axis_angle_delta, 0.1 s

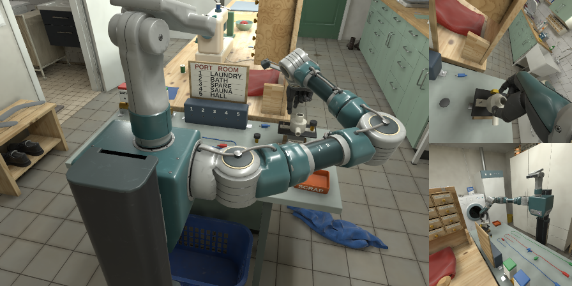R 592 -290 1051, 0 1 -100, 93 -38 0, 21, tips 14 22 124, 15 72 125, 6 44 74, -10 40 66, -21 39 60. Base. Camera -380 -223 1558, 80 18 -58, 22 -97 0

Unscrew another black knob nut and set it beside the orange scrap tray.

position: 0.0 -3.8 0.3; rotation: -0.07 0.03 -1.00 9.3; gripper: 2.1; thumb: 0.0 0.0 0.0; index: 0.0 0.0 0.0; middle: 0.0 0.0 0.0; ring: 0.0 0.0 0.0; little: 0.0 0.0 0.0
